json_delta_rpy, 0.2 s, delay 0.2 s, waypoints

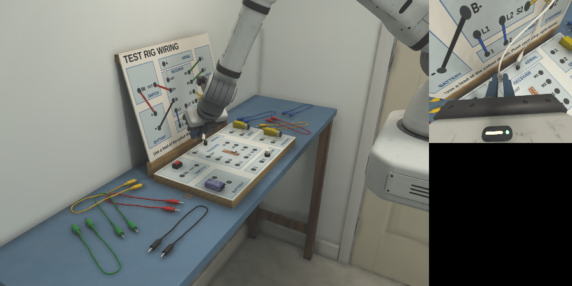R 655 103 915, 55 -32 -77, -50 -87 0, 11. Base. Camera 91 908 1346, 48 -77 -43, -85 -53 0

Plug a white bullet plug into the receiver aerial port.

{"arm": {"position": {"x": 1.2, "y": -0.3, "z": -21.4}, "rotation": {"roll": 0.4, "pitch": 0.5, "yaw": -0.4}, "grip": 0.00}, "base": {"forward": 1.0, "left": 0.0, "turn_left": 0.0}}
